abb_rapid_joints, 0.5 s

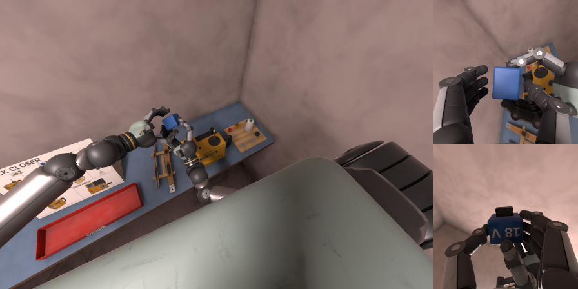R joints 0 11 -56 99 54 27 -122, 524 -26 391, 85 8 52, 24 82 -52, 49, tips 0 -34 144, 23 33 146, 0 33 146, -23 33 146. L joints 45 52 -62 124 -22 -13 113, 525 -10 409, 45 -83 -33, -76 -16 -63, 64, tips 0 42 145, 23 -40 147, 0 -40 147, -23 -40 147. Torso joints 932. Base. Camera 117 -27 843, 48 -22 -85, -41 -91 0
T_ROB_R: MoveAbsJ [-0.3,11.3,-55.6,98.6,53.6,26.9,-122.4], vmax, fine, tool0;
T_ROB_R: g_MoveTo 49.0;
T_ROB_R: Set_thumb [0.0,-33.9,144.2];
T_ROB_R: Set_index [23.0,32.6,146.3];
T_ROB_R: Set_middle [0.0,32.8,146.3];
T_ROB_R: Set_ring [-23.0,32.6,146.3];
T_ROB_L: MoveAbsJ [44.6,52.4,-62.1,124.0,-21.7,-12.8,113.4], vmax, fine, tool0;
T_ROB_L: g_MoveTo 64.1;
T_ROB_L: Set_thumb [0.0,42.0,144.8];
T_ROB_L: Set_index [23.0,-39.8,146.7];
T_ROB_L: Set_middle [0.0,-39.8,146.7];
T_ROB_L: Set_ring [-23.0,-39.8,146.7];
Set_torso [931.7];
Set_base [0.0,0.0,0.0];

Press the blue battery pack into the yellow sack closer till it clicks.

T_ROB_R: g_MoveTo 34.4;
T_ROB_R: Set_thumb [0.0,10.3,123.5];
T_ROB_R: Set_index [23.0,7.5,139.3];
T_ROB_R: Set_middle [0.0,6.7,139.3];
T_ROB_R: Set_ring [-23.0,7.6,139.3];
T_ROB_L: MoveAbsJ [44.6,52.4,-62.1,124.0,-21.6,-12.8,113.4], vmax, fine, tool0;
T_ROB_L: g_MoveTo 46.3;
T_ROB_L: Set_thumb [0.0,32.9,144.8];
T_ROB_L: Set_index [23.0,-30.3,146.8];
T_ROB_L: Set_middle [0.0,-30.3,146.8];
T_ROB_L: Set_ring [-23.0,-30.3,146.8];
